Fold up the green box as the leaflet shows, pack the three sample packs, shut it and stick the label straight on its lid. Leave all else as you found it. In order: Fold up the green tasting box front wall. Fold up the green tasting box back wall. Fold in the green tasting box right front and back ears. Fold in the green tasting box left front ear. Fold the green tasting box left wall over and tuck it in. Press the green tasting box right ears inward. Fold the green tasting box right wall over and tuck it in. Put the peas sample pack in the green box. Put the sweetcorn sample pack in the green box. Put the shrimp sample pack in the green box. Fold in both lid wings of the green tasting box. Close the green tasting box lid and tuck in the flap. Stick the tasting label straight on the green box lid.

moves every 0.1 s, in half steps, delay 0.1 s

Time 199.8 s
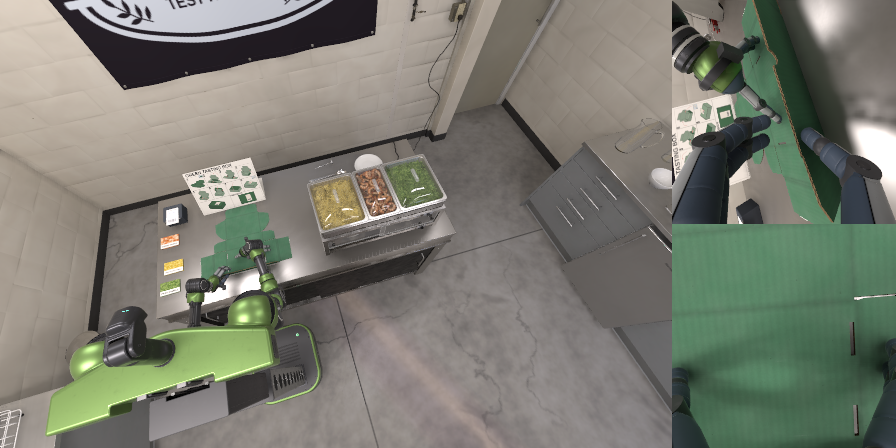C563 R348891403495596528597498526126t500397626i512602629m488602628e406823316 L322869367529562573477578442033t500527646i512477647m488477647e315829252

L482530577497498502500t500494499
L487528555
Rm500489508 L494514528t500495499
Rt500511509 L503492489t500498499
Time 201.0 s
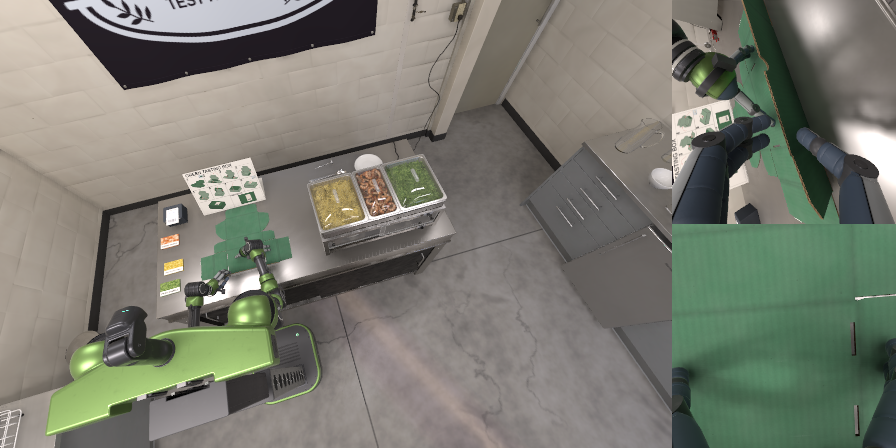C563 R348891403494596529597498526126t500397627i512602629m488603628e406823316 L322871360535562570475578443029t500523645i512477647m488477647e316829245

R510540489517498497500 L428502471483546473500
R508540490517498497500m500488509 L442502486492546476500
R510540489517498497500t500511508m500487509 L456502501502544480500
R510540489517498497500 L469508514510542486500
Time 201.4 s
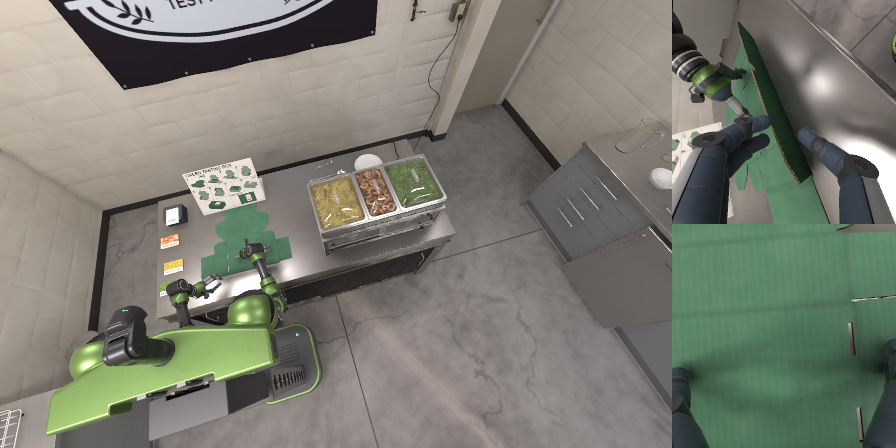C563 R348891403492592537597498526126t500397627i512602629m488603628e408825312 L311872353560560552472577443030t500524646i512477647m488477647e315829255

R510538489517498497500 L478516521515538491500
L486520523516536495500
Rt500510508 L489520521515530498500
L493514516510520501500
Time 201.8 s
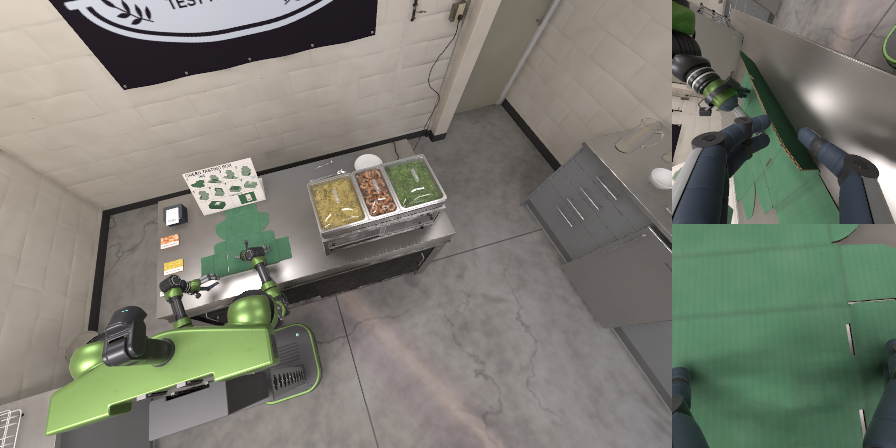C563 R348890403490588546597498526126t500398627i512602629m488603628e410826307 L307873355575552541466583457030t500524646i512477647m488477647e310829264

Rm500486509 L496508509506510501500
Rt500510508m500486510
hold
R508540490501498494500m500487509
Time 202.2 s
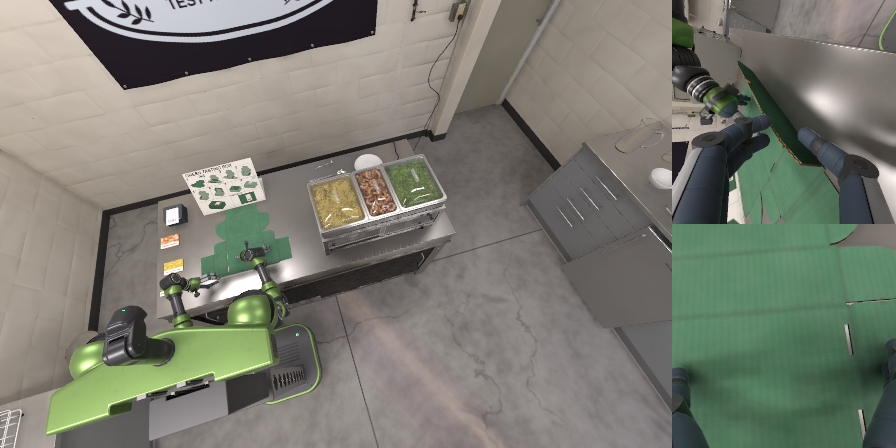C563 R348890403491588546597497525126t500397626i512602629m488602628e410826307 L306875357579550536462585464030t500524646i512477647m488477647e309828267

hold
hold
hold
L496488528501502502500t500503500i500497500m500497500
L493476554503504505500
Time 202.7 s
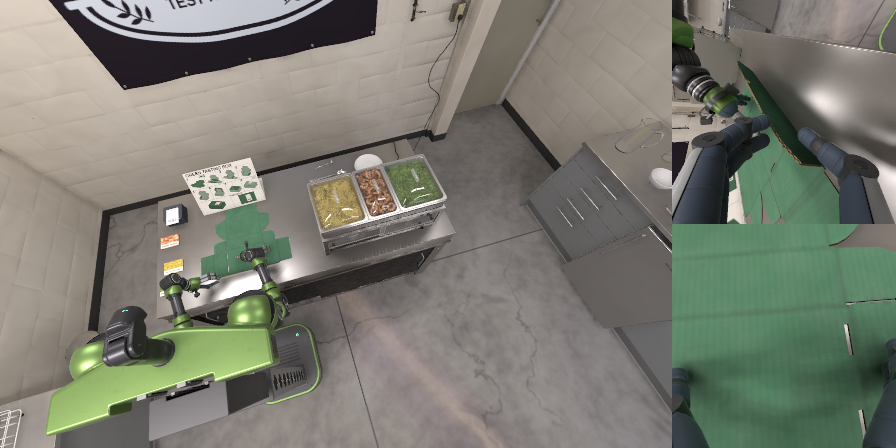C563 R348890403491588547597497525126t500397626i512602629m488602628e410826307 L306875357579550536462585464030t500524646i512477647m488477647e309828267

L500468573509508511500
Rt500511509 L515468578514512515500
L534472573516514518500
L550478566516516518500
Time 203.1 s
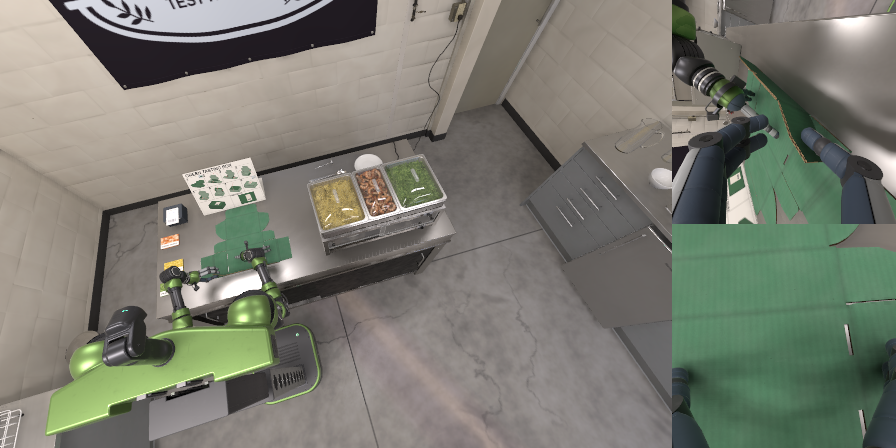C563 R348890403491588547597497525126t500397626i512602629m488602628e410826307 L306871366578553535457585469037t500528646i512475647m488475647e306827274

Rt500512509 L567486551514516515500
R508540490499498494500 L573492537509516511500t500498499
L556498522506512506500
R508540490 L525500510t500498499
